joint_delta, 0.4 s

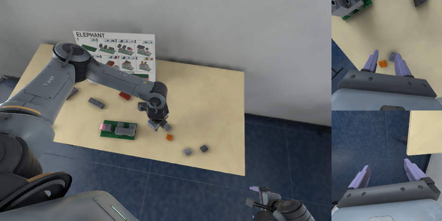R joints -15 5 7 122 20 -109 32, 330 -330 138, 0 0 -100, 84 54 0, 94. L joints 63 42 -101 104 -66 -26 55, 363 198 73, -1 0 -100, 100 -6 -1, 47. Torso joints 516. Base. Camera 205 33 863, 29 22 -93, 60 -80 0

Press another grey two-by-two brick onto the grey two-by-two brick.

R500499501499500500499500 L497424491402524514392500 B500500500
